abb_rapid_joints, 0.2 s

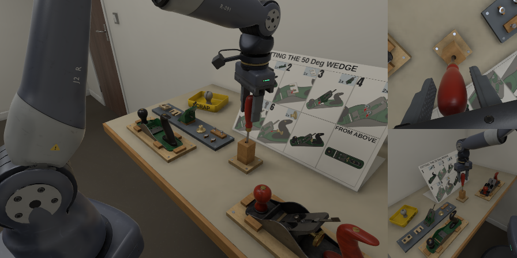R joints 33 34 76 2 71 17, 470 -257 175, 2 3 -100, 77 64 3, 48. Torso joints 524. Base. Camera -90 -360 464, 77 37 -51, 40 -92 -7
MoveAbsJ [33.0,33.7,75.7,2.1,70.8,16.8], vmax, fine, tool0;
g_MoveTo 47.7;
Set_torso [523.6];
Set_base [0.0,0.0,0.0];

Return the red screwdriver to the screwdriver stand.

MoveAbsJ [32.8,32.8,75.6,1.8,71.8,16.8], vmax, fine, tool0;
g_MoveTo 50.7;
